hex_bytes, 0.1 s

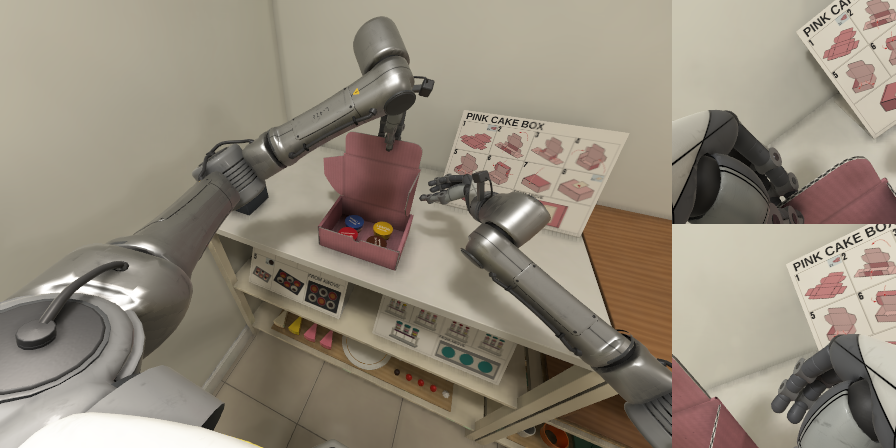R 238 398 542, -68 50 54, 62 0 78, 40, tips 14 22 134, 25 78 135, 6 79 135, -11 79 131. L 131 296 597, 0 100 1, -42 0 -91, 0, tips 17 -43 133, 26 -56 135, 6 -56 135, -11 -56 131. Base. Head 25 43. Camera 1433, 0 69 73, 100 0 0

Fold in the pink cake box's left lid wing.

7D58177A88008008009C7800800800800800800800800800800800800800800800800800800FFF8008017F380A7EA815800800800800800800800800800800800
